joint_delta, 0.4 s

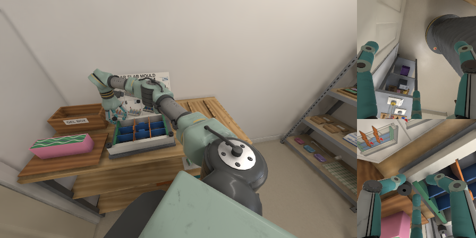R joints 88 32 -82 46 -134 114 -7, 649 -343 90, 0 -1 -100, -96 29 0, 44, tips 0 -31 147, 25 14 146, -26 15 147. L joints 131 64 -93 126 -105 134 -73, 315 303 299, 0 0 -100, 0 -100 0, 142, tips 0 82 147, 71 -41 147, -71 -41 147. Torso joints 351. Base. Head -59 40. Camera 71 -71 544, 39 -65 -65, -85 -52 0

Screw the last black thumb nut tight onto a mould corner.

R490528508632495517594498t500502499i501500500m500500500 L499500499498498500498500 B500500500
